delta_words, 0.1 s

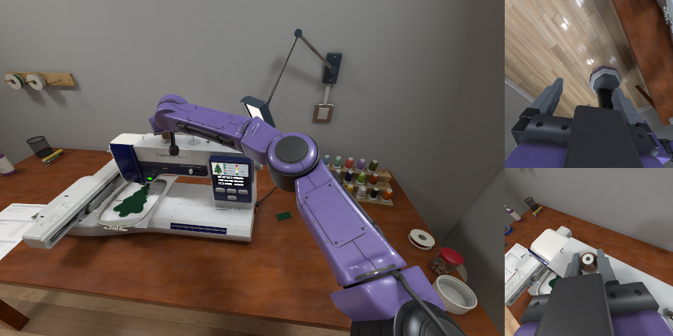R -296 315 673, -46 53 71, 84 0 54, 31. L -581 164 64, 0 100 0, 79 0 62, 94. Camera 674, 0 58 81, 100 0 0

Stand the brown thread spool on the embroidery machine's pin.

R up 1 near 1 open 25 L right 0 tipaway 0
